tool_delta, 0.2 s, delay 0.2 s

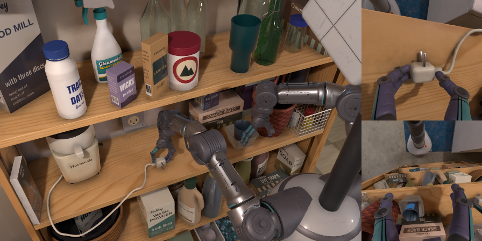R 245 743 752, 0 100 0, -92 0 -39, 83, tips 0 -50 96, 8 49 97, -8 49 97. L -67 900 799, -19 96 -19, -90 -25 -37, 38, tips 0 27 97, 8 -22 97, -8 -23 97. Camera 927, 0 67 75, 100 0 0

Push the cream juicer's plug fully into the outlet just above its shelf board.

R500500500 L500500500500500500495t500498500i500502500m500503500
